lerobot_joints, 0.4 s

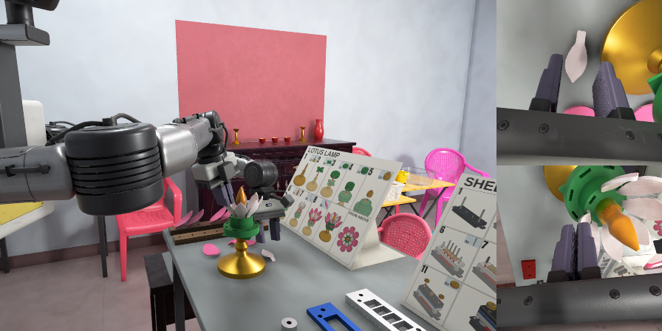R joints 94 3 -86 89 81 -84 129, 512 123 970, 24 15 -96, 65 71 27, 3. L joints 82 41 -92 83 93 -68 155, 618 217 836, 11 -27 -96, -91 -42 2, 35. Torso joints 226. Base. Camera 580 -598 1178, -2 98 -17, 100 2 0
{"right_j1.pos": 93.9, "right_j2.pos": 3.3, "right_j3.pos": -86.5, "right_j4.pos": 88.8, "right_j5.pos": 80.7, "right_j6.pos": -84.2, "right_j7.pos": 128.7, "right_grip.pos": 4, "left_j1.pos": 82.5, "left_j2.pos": 41.0, "left_j3.pos": -91.5, "left_j4.pos": 83.1, "left_j5.pos": 92.9, "left_j6.pos": -68.0, "left_j7.pos": 155.4, "left_grip.pos": 37, "t1.pos": 226.3, "forward.pos": 0.0, "left.pos": 0.0, "turn_left.pos": 0.0}

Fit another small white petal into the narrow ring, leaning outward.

{"right_j1.pos": 92.1, "right_j2.pos": 4.6, "right_j3.pos": -85.1, "right_j4.pos": 88.3, "right_j5.pos": 82.3, "right_j6.pos": -82.8, "right_j7.pos": 127.4, "right_grip.pos": 20, "left_j1.pos": 82.4, "left_j2.pos": 40.7, "left_j3.pos": -92.0, "left_j4.pos": 83.3, "left_j5.pos": 91.8, "left_j6.pos": -67.7, "left_j7.pos": 156.2, "left_grip.pos": 37, "t1.pos": 225.9, "forward.pos": 0.0, "left.pos": 0.1, "turn_left.pos": 0.0}
